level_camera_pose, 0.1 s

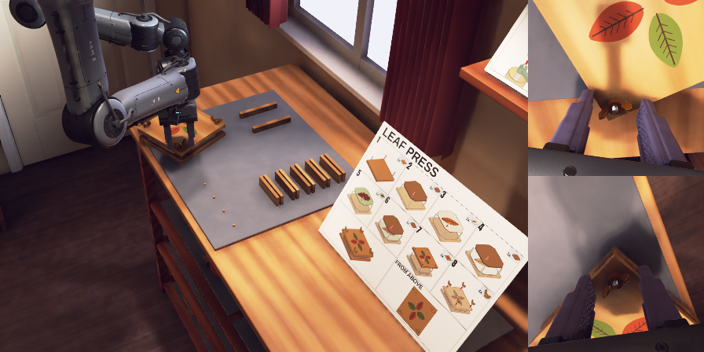R -212 956 1253, 0 100 0, -98 0 -22, 46. L -229 957 1443, 0 100 0, -98 0 -22, 46. Base. Camera 1024, 0 65 76, 100 -1 0
R447739563500600500402500478046 L443739611500600500402500478046 B500500500

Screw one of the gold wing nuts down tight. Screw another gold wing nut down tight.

R447739563500600500423500436046 L443739611501600500423501436046
